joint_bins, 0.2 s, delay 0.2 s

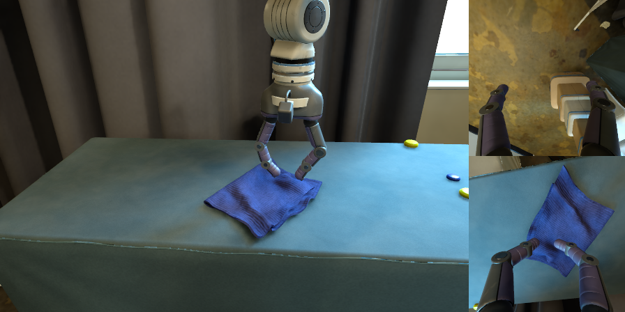R joints 43 95 -74 91 -59 4 53, 200 -621 60, 0 1 -100, 83 56 0, 24, tips 0 -20 146, 0 20 146. L joints 84 -6 -9 12 60 -100 37, 559 279 223, 0 0 -100, 0 -100 0, 126, tips 0 75 146, 0 -74 147. Torso joints 510. Camera -123 -257 320, 71 -56 -44, -63 -78 -3

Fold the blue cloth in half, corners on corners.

127 119 136 101 119 135 40 48 128 128 128 128 128 128 128 128 128 128 128 128 128 255 128 128 128 128 128 128 128
